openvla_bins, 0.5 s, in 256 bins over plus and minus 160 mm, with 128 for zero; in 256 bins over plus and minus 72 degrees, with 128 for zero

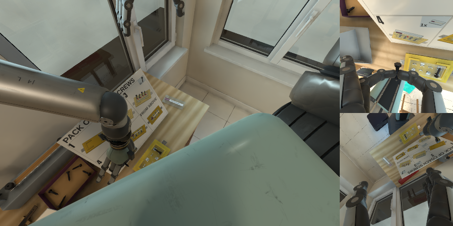R -41 -233 330, -1 48 88, -90 38 -22, 126, tips 0 -75 145, 23 74 147, 0 74 147, -23 74 147. L -178 198 536, -14 71 69, 54 -53 65, 1, tips 0 11 129, 23 -95 135, 0 -8 131, -23 -94 137. Camera 708, 0 -49 -87

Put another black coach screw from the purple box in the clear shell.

129 128 128 128 128 128 255 128 128 128 128 128 128 128 128 128 128 128 128 173 161 193 132 126 129 0 128 128 128 128 128 128 128 128 128 128 128 128
